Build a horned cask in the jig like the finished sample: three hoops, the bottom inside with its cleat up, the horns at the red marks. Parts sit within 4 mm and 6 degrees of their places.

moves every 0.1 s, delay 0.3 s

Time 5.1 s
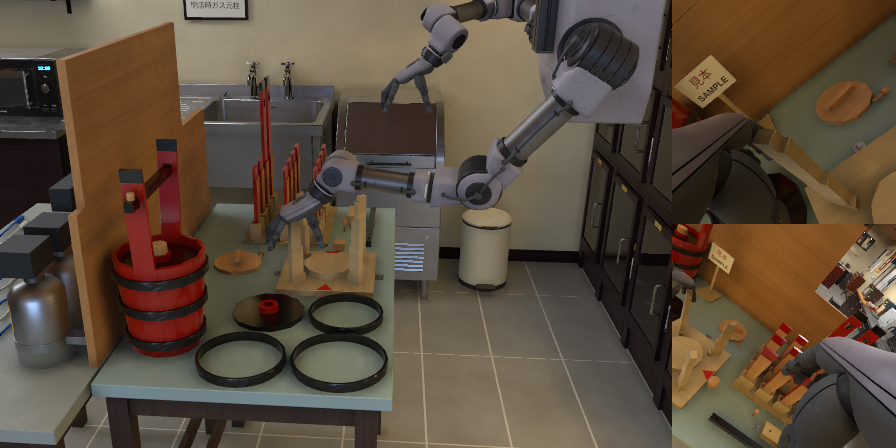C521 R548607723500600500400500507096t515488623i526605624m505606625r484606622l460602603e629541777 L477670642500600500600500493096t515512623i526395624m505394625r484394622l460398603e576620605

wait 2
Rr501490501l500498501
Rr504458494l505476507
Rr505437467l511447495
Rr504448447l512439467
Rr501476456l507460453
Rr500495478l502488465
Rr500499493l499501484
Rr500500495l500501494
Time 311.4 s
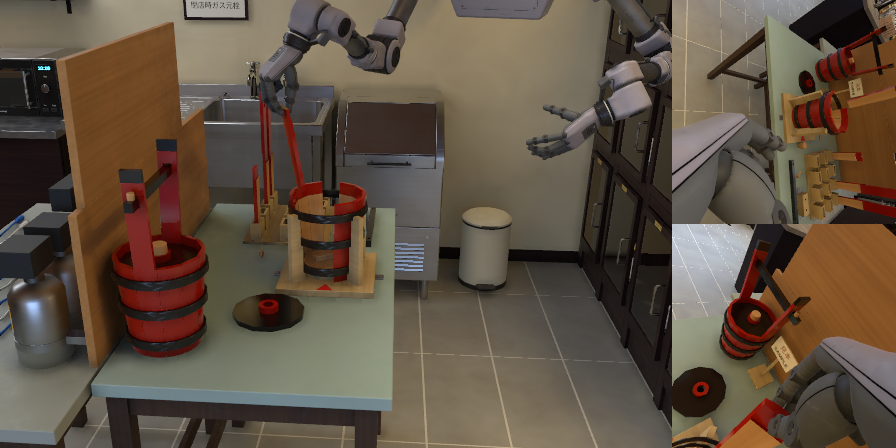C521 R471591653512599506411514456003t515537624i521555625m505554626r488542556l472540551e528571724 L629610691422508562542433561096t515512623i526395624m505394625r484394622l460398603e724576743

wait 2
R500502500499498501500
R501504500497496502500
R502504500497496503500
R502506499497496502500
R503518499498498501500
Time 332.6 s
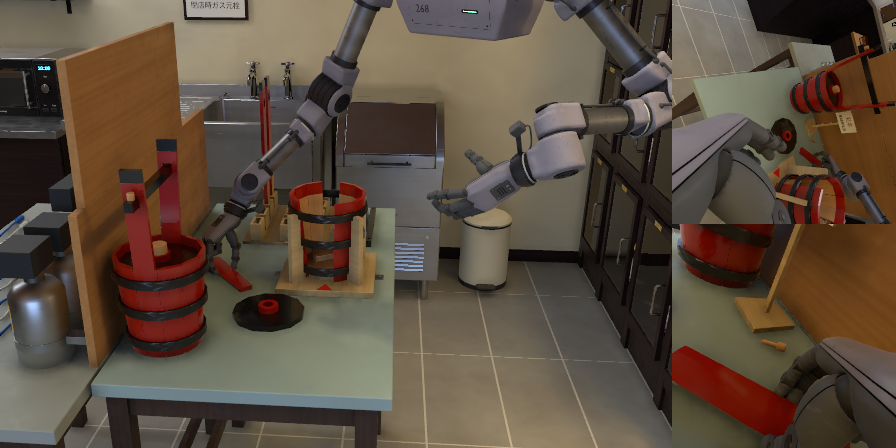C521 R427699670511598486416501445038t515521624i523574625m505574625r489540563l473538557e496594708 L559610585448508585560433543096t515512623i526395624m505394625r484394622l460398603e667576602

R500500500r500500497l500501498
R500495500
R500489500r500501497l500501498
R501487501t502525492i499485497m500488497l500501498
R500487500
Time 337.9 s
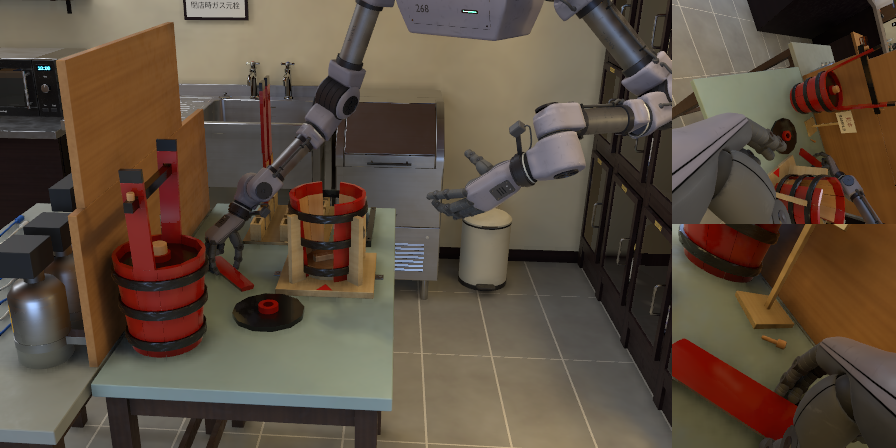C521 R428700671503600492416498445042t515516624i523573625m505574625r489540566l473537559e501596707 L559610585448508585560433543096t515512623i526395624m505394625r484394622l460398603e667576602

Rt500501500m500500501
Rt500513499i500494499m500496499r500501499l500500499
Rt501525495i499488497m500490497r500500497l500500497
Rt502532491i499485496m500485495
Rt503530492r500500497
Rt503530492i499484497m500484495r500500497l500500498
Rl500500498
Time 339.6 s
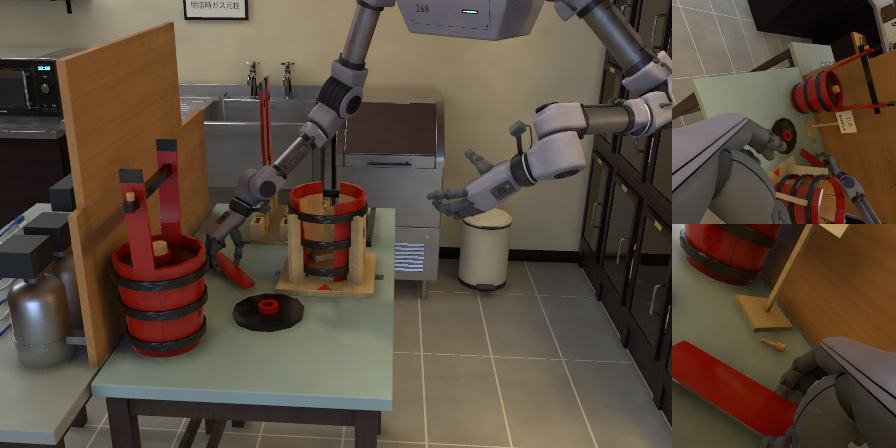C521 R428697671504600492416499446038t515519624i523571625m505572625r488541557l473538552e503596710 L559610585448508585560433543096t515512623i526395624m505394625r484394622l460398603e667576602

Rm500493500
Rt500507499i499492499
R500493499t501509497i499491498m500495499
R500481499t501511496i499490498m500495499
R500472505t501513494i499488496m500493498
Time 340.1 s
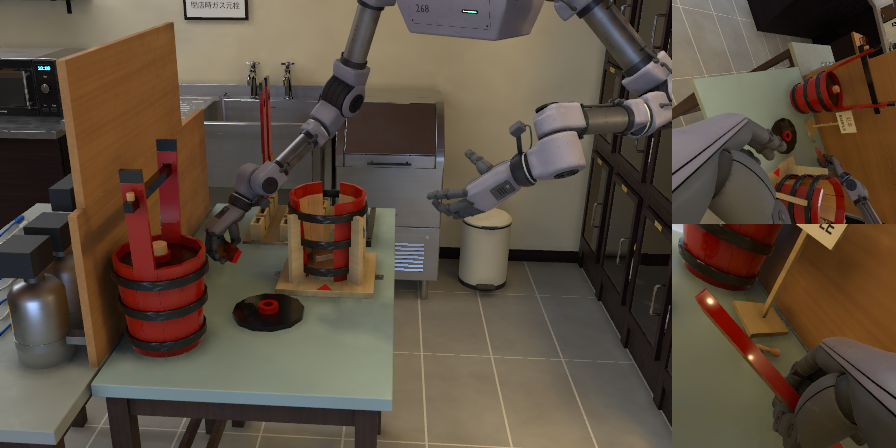C521 R428694671504600492416499446000t517547617i521557622m505553620r488543556l472540551e505596713 L559610585448508585560433543096t515512623i526395624m505394625r484394622l460398603e667576602

R499470514i499487496
R500471523t501514494m500494498
R503472531t502515493i499486495
R508476534501503499500t502516493m500494497
R513478533503507499500i499485494
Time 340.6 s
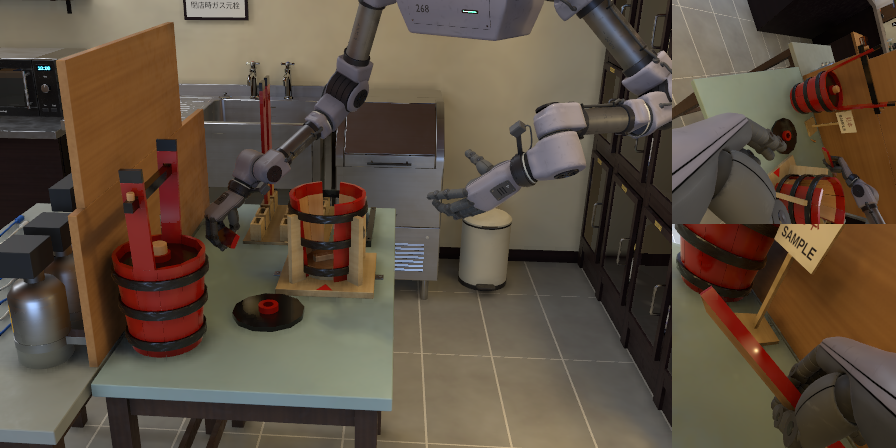C521 R428683674504600492416499446000t517547618i521556624m505549621r488543555l472540551e507593723 L559610585448508585560433543096t515512623i526395624m505394625r484394622l460398603e667576602

R517482526506511498500t502517492m500494497
R517485521508516496500m500494497
R517488518509520495500
R518489518510522494500i499484494
R520490517510521494500t502517491
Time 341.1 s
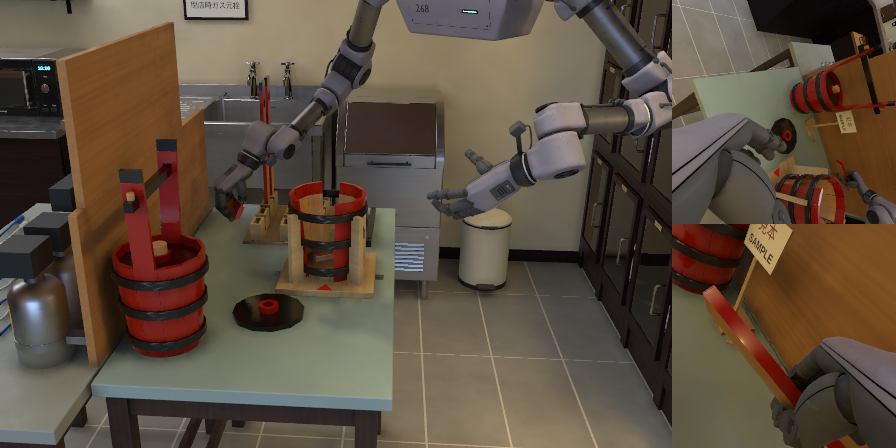C521 R433670691505600497411503454000t517547619i521556625m505548621r488543555l472540551e511582745 L559610585448508585560433543096t515512623i526395624m505394625r484394622l460398603e667576602

R521490516510521493500t502518491m500495498
R523492514509521491500
R524494513508521490500
R524494513507522490500i499483493
R525494513507522489500t502519490
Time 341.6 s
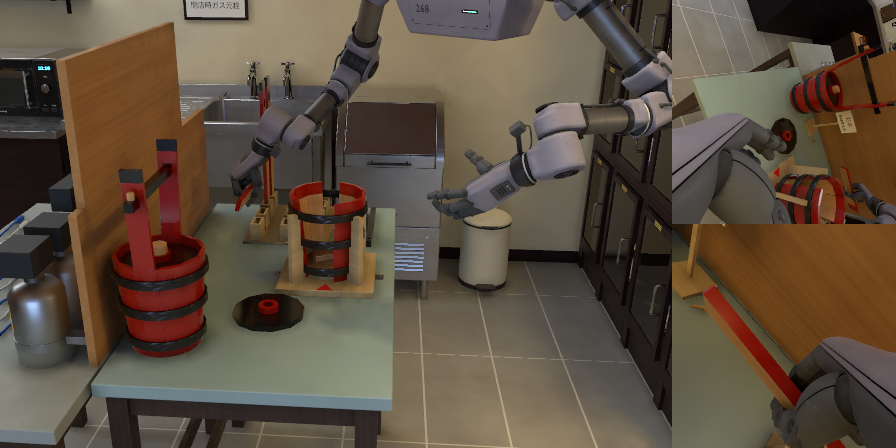C521 R444664701517598511402518494000t517547620i521556625m505547621r488543555l472540551e516579749 L559610585448508585560433543096t515512623i526395624m505394625r484394622l460398603e667576602

R526495512506521489500
R526496510505521488500
R527497509503521488500t503519490
R527496509502522487500
R528497509502522487500m500496498
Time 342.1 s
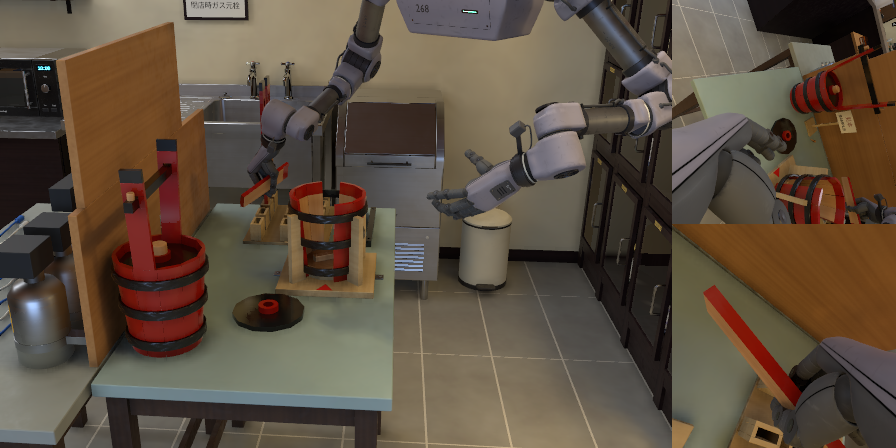C521 R458660709539592511413532536000t517547620i521556625m505547622r488543555l472540551e517579750 L559610585448508585560433543096t515512623i526395624m505394625r484394622l460398603e667576602

R528498508501521487500
R529499507500521487500
R529498507499522487500
R529499505497522487500t503520490
R530499505496522488500m500496499
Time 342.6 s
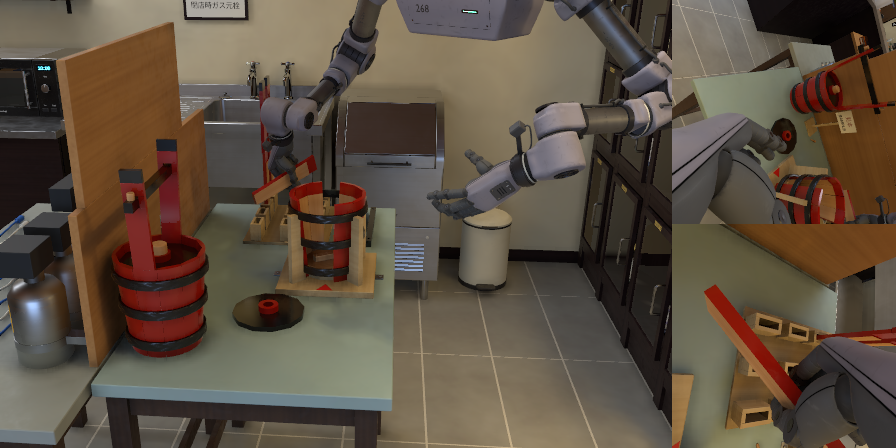C521 R474657713559581495443546568000t518547620i521556625m505547622r488543555l472540551e513574755 L559610585448508585560433543096t515512623i526395624m505394625r484394622l460398603e667576602

R531500504495522488500i499482493
R531500503494522488500
R530500501494522489500t503520489i498481492
R530501500493522490500t503521489
R532502498492522490500
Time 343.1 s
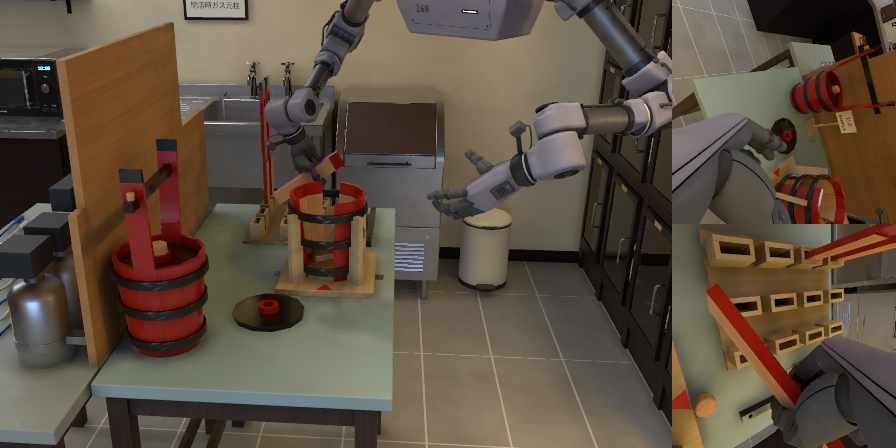C521 R491656716567566465486557581000t518548620i521556625m505547623r488543555l472540551e505560764 L559610585448508585560433543096t515512623i526395624m505394625r484394622l460398603e667576602

R531502497491522491500
R531502495490522492500
R530502494490522493500
R530503491490522494500
R529504488489522495500
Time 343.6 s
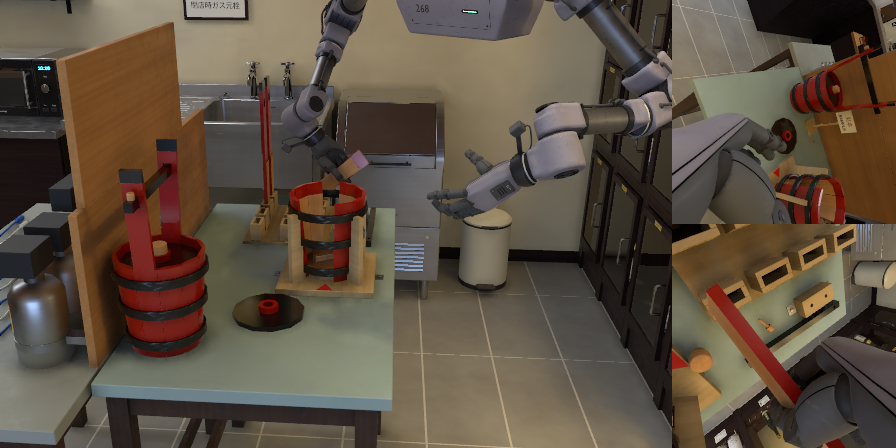C521 R508656714557547432529566570000t518547620i521556626m505547623r488543555l472540551e505550769 L559610585448508585560433543096t515512623i526395624m505394625r484394622l460398603e667576602

R528504485489522496500
R526504483489521496500
R524504480489521497500
R521504476489522498500
R517504476490520499500
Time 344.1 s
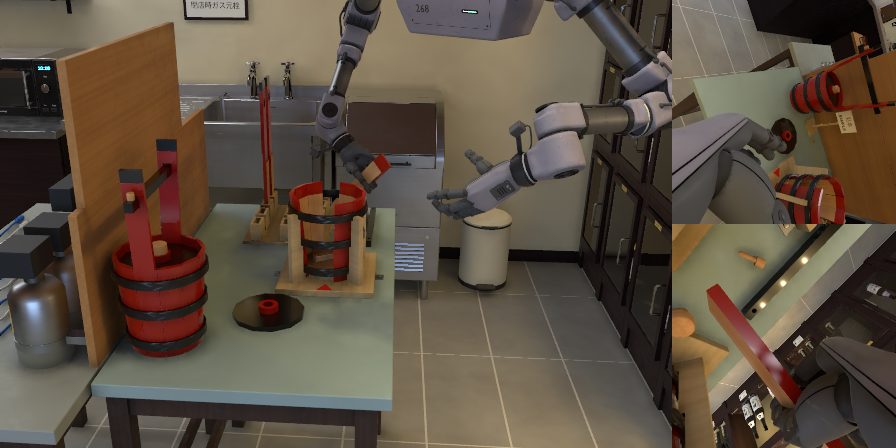C521 R523657708527526407560571537000t518547620i521556626m505547623r488543555l472540551e520551771 L559610585448508585560433543096t515512623i526395624m505394625r484394622l460398603e667576602

R511504478491517500500
R507503485493511501500t503522488i498480492m500497499
R503501493497505500500
hold
hold
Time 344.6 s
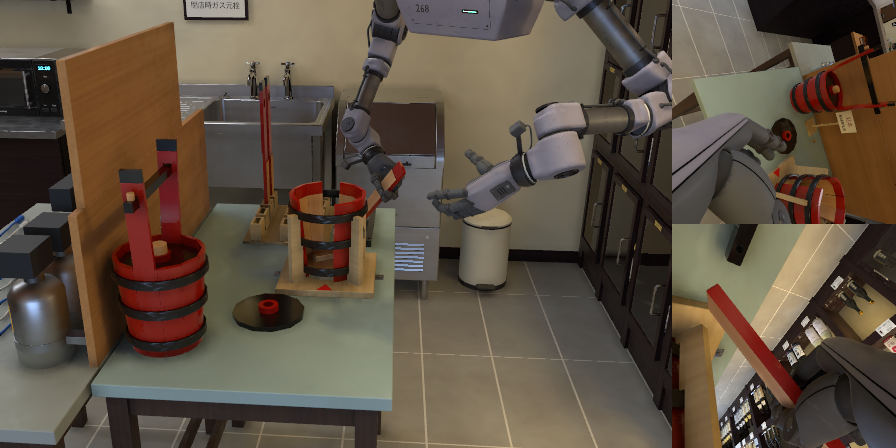C521 R532658696490506401569572498000t518547620i521556626m505547623r488543555l472540551e539558767 L559610585448509585560433543096t515512623i526395624m505394625r484394622l460398603e667576602

hold
B498498499
B494491497
B488482494
B482473491
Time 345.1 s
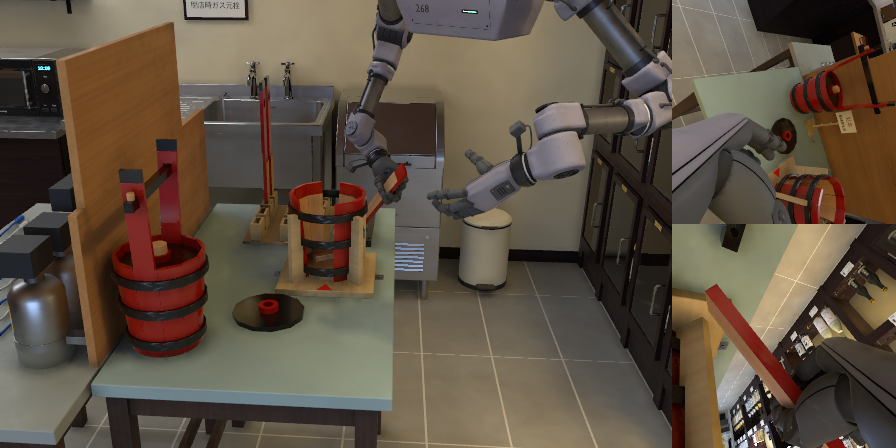C521 R533658694486503401569572492000t518547620i521556626m505547623r488543555l472540551e541560765 L559610585448508585560433543096t515512623i526395624m505394625r484394622l460398603e667576602

B476465489
B471457486
B468453484
Ri498479490m500498499 B464449483
B463447483
